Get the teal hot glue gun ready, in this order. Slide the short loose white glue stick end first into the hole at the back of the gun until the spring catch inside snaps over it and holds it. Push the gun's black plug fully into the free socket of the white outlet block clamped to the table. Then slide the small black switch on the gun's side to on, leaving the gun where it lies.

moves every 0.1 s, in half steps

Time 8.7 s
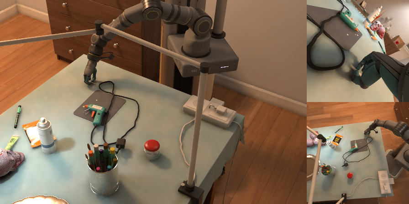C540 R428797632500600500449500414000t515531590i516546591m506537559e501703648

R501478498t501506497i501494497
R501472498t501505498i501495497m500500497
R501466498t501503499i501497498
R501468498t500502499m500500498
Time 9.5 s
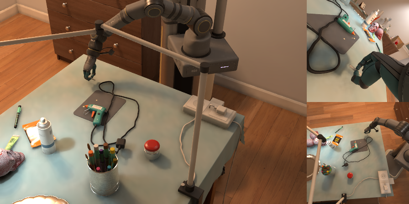C540 R428791632500600500449500414000t515531590i516546591m506537556e503699648

Rt500501500i500499500m500500503
hold
Rm500500502
Rt500500499
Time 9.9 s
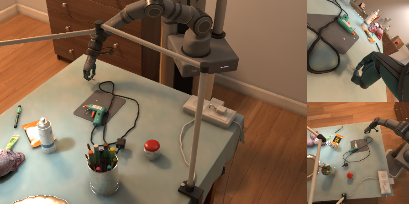C540 R428791632500600500449500414000t515531590i516546592m506537559e503699648

Rm500500502
hold
Ri500500499
R502498497502496501500t500501500
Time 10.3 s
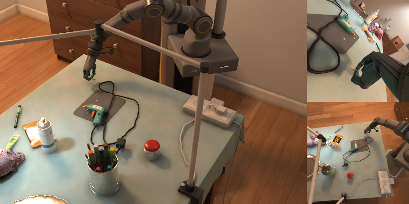C540 R428791632500600500449500414000t514530590i516546591m506537560e503699648

R509490487504482501500i500499499
R515482474507464500500t501503499i501497499m500500499
R520476463508450498500t501504499i501496499m500500498
R524474458511444498500t501505498i501495498m500500497
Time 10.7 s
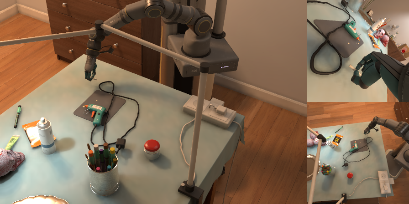C540 R430789630500600503463503407000t515531590i516546592m506537560e503699647

R524474458511442498500
R524474458512442496500t500504498i500496498m500500497
R524476458511442498500t500503499i500497499
R524476458511442498500i500498499
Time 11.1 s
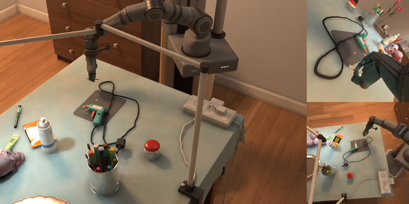C540 R434784622499600510498510401000t514531590i516546592m506537556e503701644

R525480459510442500500t500502499m500500501
R525482459512442501500
R525484459511442502500t500501499i500499499m500500502
R524488461511444502500m499500502
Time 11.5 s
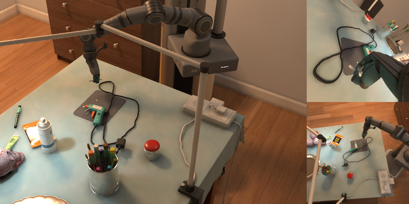C540 R438781616494599515530516406000t514530590i516546592m506537557e503704641

R525488459509444504500m499500502
R524488461509442504500m500500502
R525488459509442504500
R524490461509442504500t500501500
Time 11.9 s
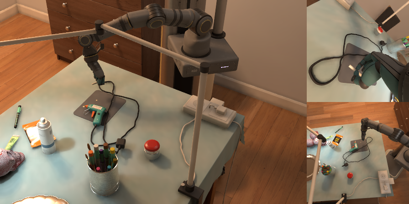C540 R441780610487598517557522421000t514531590i516546592m506536559e504707637

R526492462508442506500m500500501e505512482
R526494462507442507500
R526496462506442509500
R526496462506442509500
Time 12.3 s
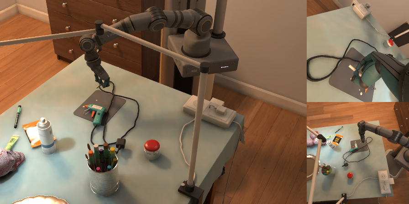C540 R445779604478596515578527444000t514531590i516546592m506536560e505709634

R526498462506442509500m500500501
R526498462506442509500
R526500462506444509500
R525500464503444509500
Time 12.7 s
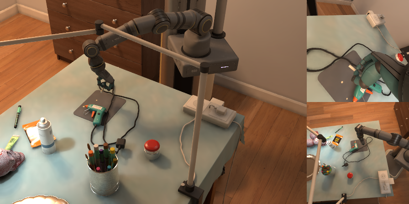C540 R448779599470595510589532469000t514531590i516546592m506536561e508709629

R525500464503442509500e531498465
R525502464500442510500e536496461
R525504464500442510500
R525506464499442512500
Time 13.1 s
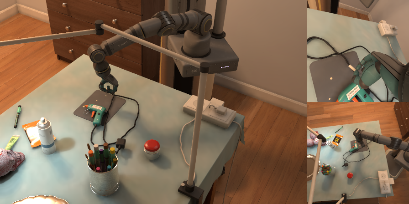C540 R452779592462593498593538503000t514531590i516546592m506536561e513709624

R524508465499442512500e537490470
R524508465498442511500e537492470
R525508464499442509500e537496470
R522508464497442508500e538498473
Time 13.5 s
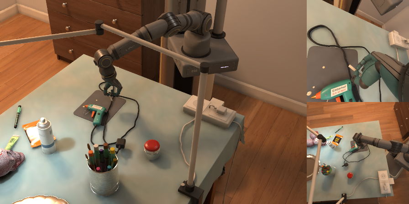C540 R456781586460590485585543531000t514531590i516546592m506536561e519707619

R522512464494442508500
R522516464493444507500
R522518464491444506500
R522520464489442505500
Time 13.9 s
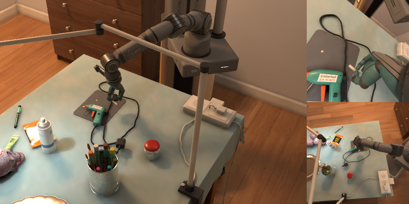C540 R459783579464588469569548554000t514531590i516546592m506536561e524706616

R522522464488442504500
R522524464487442501500
R521524461487442501500e515506488
R520522463489446502500
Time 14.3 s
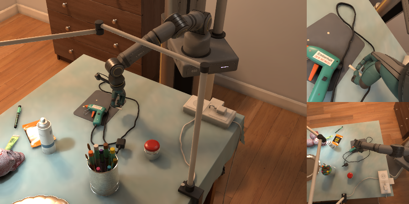C540 R463787573476585453548553570000t514531590i516546592m506536561e526706614

R514516473492460502500
R507508486
hold
hold
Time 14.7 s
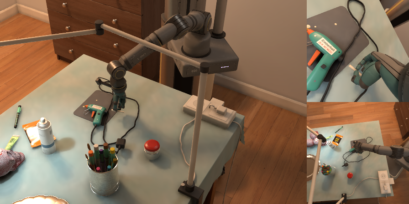C540 R465788570482583448538555574000t514531590i516546592m506536561e527707613

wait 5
R494510501
R489520505
R484528506
R481526507
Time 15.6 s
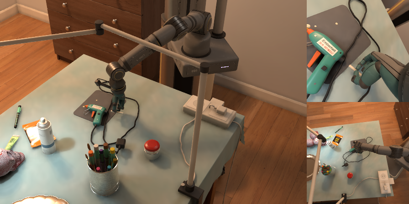C540 R463791571482583448538555574000t514531590i516546592m506536561e526709613

R481520507
R485512504
R491506503
hold
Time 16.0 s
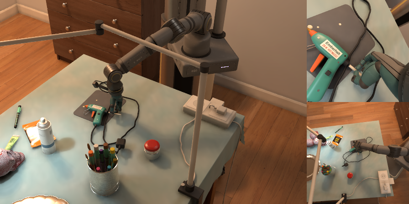C540 R461794572482583448538555574000t514531590i516546592m506536561e524711614

R499500502497500501500
R500498500
hold
R501498498500500500500
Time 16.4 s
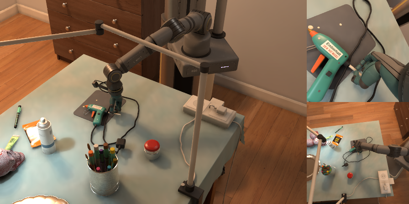C540 R460794572482583447538556574000t514531590i516546592m506536561e524711614

hold
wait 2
R497500501
R494500501
R493500503
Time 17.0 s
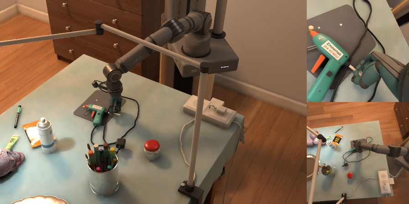C540 R460794572482583447538556574000t514531590i516546592m506536561e523711614

R491498503
R491498503
R489500505
R489500505
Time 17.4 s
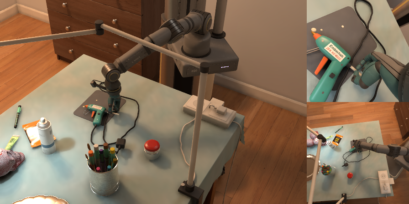C540 R458794572482583447538556574000t514530590i516546592m506536561e522712614

R489500505
hold
hold
hold
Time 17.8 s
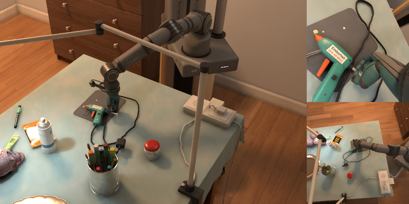C540 R457794573482583447538556574000t514530590i516546592m506536561e521713615

hold
Rt501501500i500499500
hold
hold
hold
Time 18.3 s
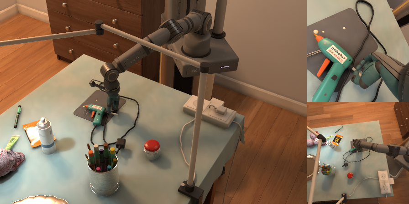C540 R457794573482583447538556574000t515531591i515546592m506536561e521713615

hold
hold
Rt499500500i500500499
Rt500499500i500501500
Rt500498500i500502500
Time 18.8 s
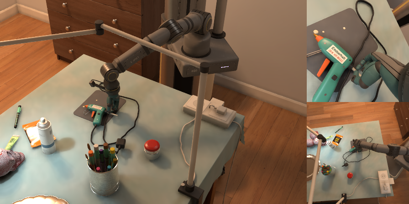C540 R457794573482583447538556574000t515530591i516547592m506536561e521713615

Rt500496500i499505500
Rt500496500i499506500m500500501
hold
hold
hold
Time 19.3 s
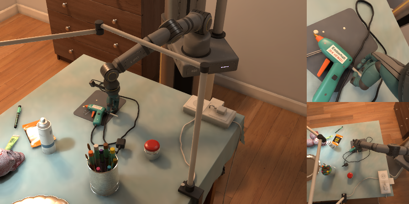C540 R457794573482583447538556574006t515526591i515552592m506536562e521713615

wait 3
R502490504t500495500i500506499
R505482511t500498500i500504500
R506472516500504500500t499494500i499508500
R508470517499510497500t499490501i499510500
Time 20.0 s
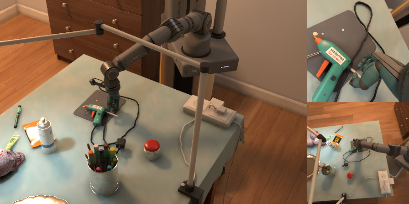C540 R458792574482583447538556574011t514523591i515557592m506536562e522710615

R505472513498520492500t498486502i498514502
R505474511496532488500t499483507i499516508
R503478507494540484500t499484511i499516513
R502480504494544484500t502482510i500516509
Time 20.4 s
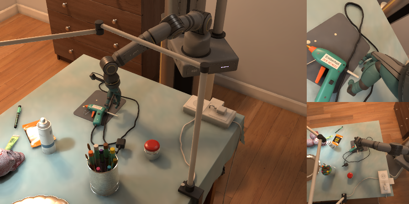C540 R458787576479583448552554566040t513505598i512577601m506536562e522708616

R502480501494546484500t502485505i501511503
R502480501494546484500t500491501
R503480502494546484500i500503500
R503480502494546484500
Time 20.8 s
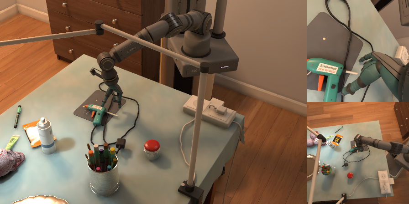C540 R458784577473583452571551548060t514490603i513589604m506536562e520707618

R502482504494546484500t499499500
R501484503492546483500
R502488501492546483500
R501490498492544483500
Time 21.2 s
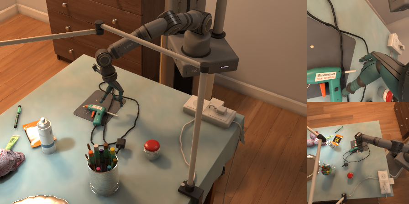C540 R458782577469584456585545526061t512489603i513589604m506536562e519705619

R501494498494544484500
R498496499494544484500
R499496497494546484500
R499496497494546484500
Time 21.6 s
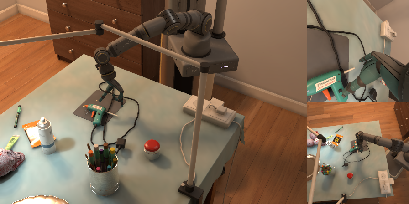C540 R458781577467586461593537502061t512489603i513589604m506536562e518705621

R499496497494546484500
R498496499494546484500
R498496499494546484500
R498496499494542484500
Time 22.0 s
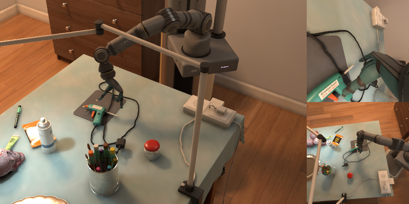C540 R458781577465588467593528477061t512489603i513589604m506536562e518703622

R501496498495530489500
R501498498
hold
hold
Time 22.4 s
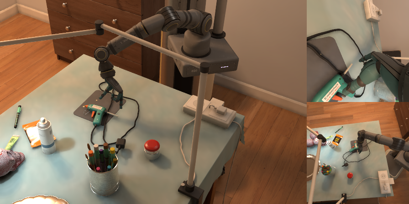C540 R458780577465589470590523464061t512489603i513589604m506536562e518702622

hold
R500500500500500500500
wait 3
R498516492498500499500
R494534484499500497500
R492548480
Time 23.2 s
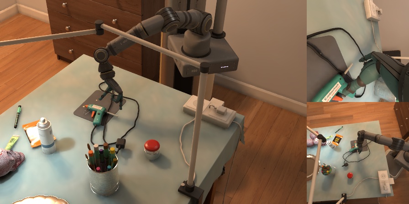C540 R457782576466589470591523464061t512489603i513589604m506536562e517704622

R491550482499500497500
R493540488
R495530494498500499500
R497520498498500499500
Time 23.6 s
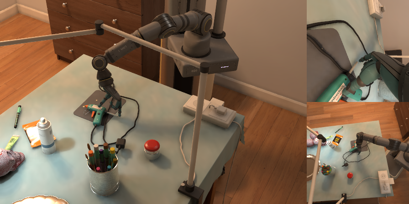C540 R456789574467589470591521464061t512489603i513589604m506536562e514711622

R497518501498500496500
R497514501496500495500
R497514501497500493500
R500514500
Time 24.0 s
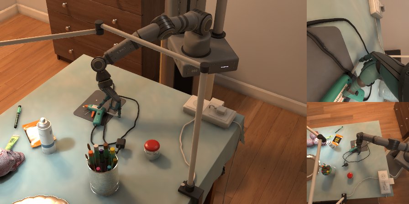C540 R456791574469589468591519464062t511488602i513589604m506536562e512713622

Rt503502501
hold
Rt504506502i500497501
R496510499t503508503i500495502
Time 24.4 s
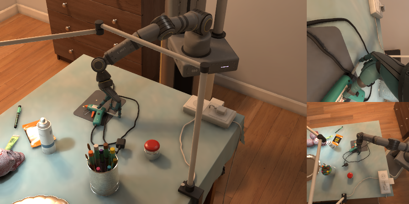C540 R456792574469589468591519464063t509487602i513589604m506536562e512713622

R494510501t503527505i500476504m500500499
R494510501t504544503i502460501m500500497
R494510501t506559497i504447494
R497516501t505501500i501515497m500500502
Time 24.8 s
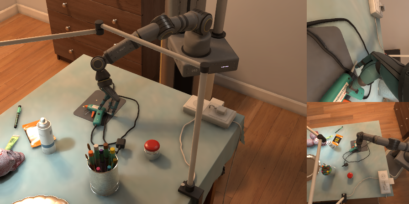C540 R455791574468589468591519463028t505504606i514554608m506536559e512713623

R499520502t509489498i498536495
Rt511482498i496546494
Rt514487499
Rt516493499i500502499
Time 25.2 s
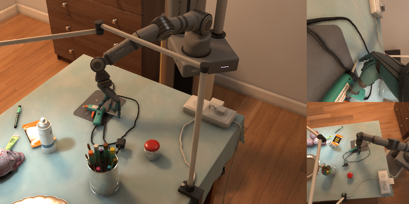C540 R455792574469589468591519464061t505492603i512593602m506536562e512714623

Rt517496500i500492503
R497508505501502496500t517498500
Rt518500501i500495502
Rt518502501
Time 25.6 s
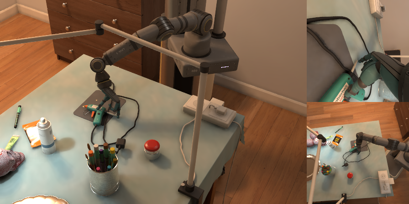C540 R455792574469589468592519464060t507489603i513586605m506536563e512714623

Rt519502501
Rt519503501
Rt520504501
R500510507t520499500i500504499
R503510507t521499499
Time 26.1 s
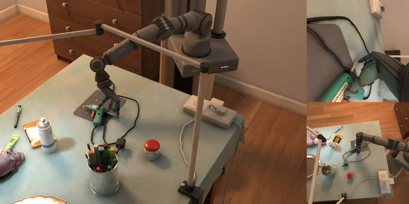C540 R455791573469589468592519465059t509490603i513587605m506536563e512714623

R503508507t521499499
R503504507t522500499
R505496506501504498500
R507484504502504501500t520503500
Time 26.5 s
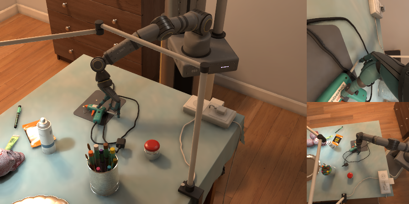C540 R455791574468589468591520464064t519486602i513588604m506536563e512713622

R508476506502502504500
R508466506t509505501
R508458510t494502501
R508450513t487500501
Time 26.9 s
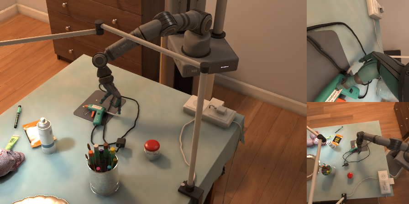C540 R457786575467589469591521464059t528490603i513588604m506536563e515708622

R507454512t486499501
R504468508t489499500e505476511
R502484504t492500500
hold
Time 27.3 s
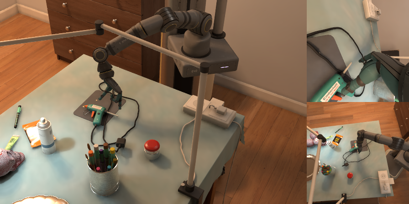C540 R457781576467589469591521464060t515489603i513588604m506536563e516704623

Rt498500500
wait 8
R500500500
hold
hold
R497520493512504496500
R496540485523506491500
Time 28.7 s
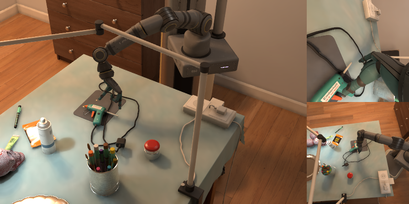C540 R457781576467590470591521464060t513489603i513588604m506536563e516704623

R495552482527506489500
R496550485523506491500
R497538493513504495500
R497528498505502496500
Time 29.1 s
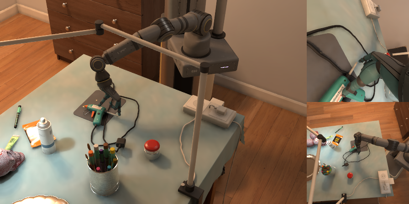C540 R456789574471594483591521464060t513489603i513588604m506536563e512716622

R497522501501500496500
R498518503499500494500
R499512504498500496500
Rt501502501
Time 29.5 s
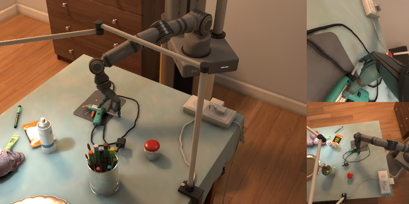C540 R456791575473595483591520464062t511487602i513588604m506536563e511719622

hold
Rt503503501
Rt504504502
hold
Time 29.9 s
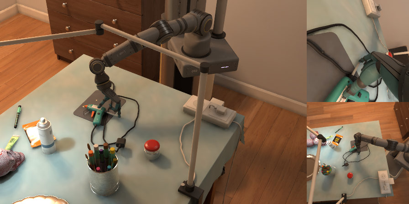C540 R456792575472595483591520464062t510487602i513588604m506536563e511718622

R500508500t505504502
Rt505505502
hold
Rt506506502
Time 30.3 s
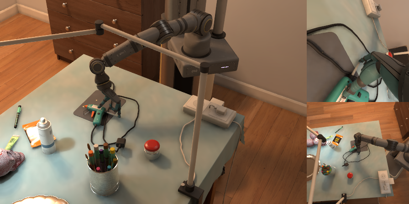C540 R456792575472595483591520464062t511487602i513588604m506536563e511718622

hold
R499508502t506506502
Rt506507503
hold
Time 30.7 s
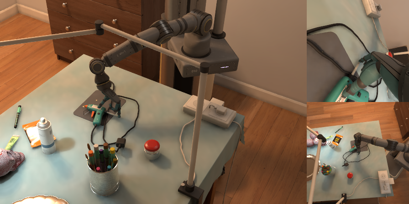C540 R456791575472595483591520464062t512488603i513588604m506536563e511718622

Rt506507503
R499510502499500494500t504507502i500497501
R498510503497500493500t502508503i500493502
R497510505498500492500t502527505i501474504m500500498
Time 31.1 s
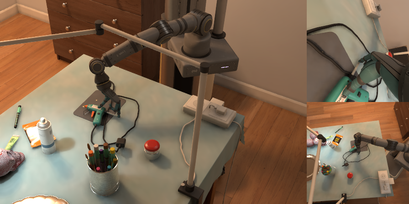C540 R456791575473595483591520464060t511489602i513586605m506536563e511719622

R495510504t503547502i503455499m500500497
R493512503t504553499i504450494
R494516501499500494500t504546498i503461493m500500497
Rt505490498i497534498m500500502
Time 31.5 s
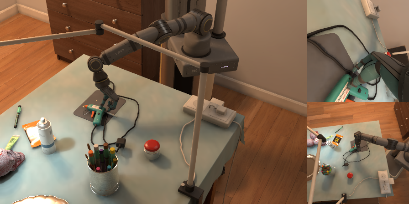C540 R454790576473595483591519463018t507507607i516539602m506536559e510719623

R503526495t507484497i497546503
Rt508482496
Rt509488497
R498514503t510495499i499505499
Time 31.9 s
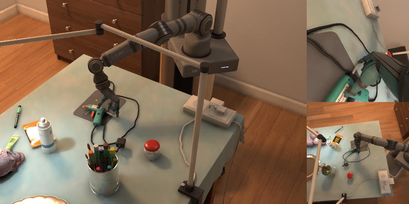C540 R455791575474595482591519464059t508489602i513583606m506536562e509720623

Rt510499501i499503499
Rt510502501i499503499
R499512504t511504502
Rt511505502i500501500
